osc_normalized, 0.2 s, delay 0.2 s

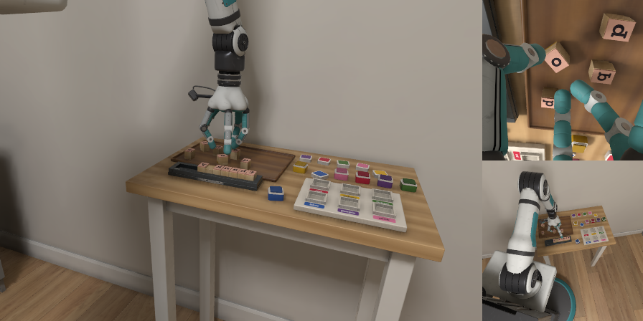R 573 60 62, -3 -3 -100, 91 -41 -1, 32, tips 0 -39 147, 112 -36 129, 10 13 147, -10 13 147, -112 -36 129. Base. Camera 18 -550 328, 66 66 -36, 72 -69 4

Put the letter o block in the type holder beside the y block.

[-0.002, -0.001, -0.071, -0.002, 0.006, 0.030, 0.60, 0.000, 0.000, 0.000, 0.000, 0.000, 0.000, 0.000, 0.000, 0.000, 0.000, 0.000, 0.000, 0.000, 0.000, 0.000, 0.000, 0.000, 0.000]
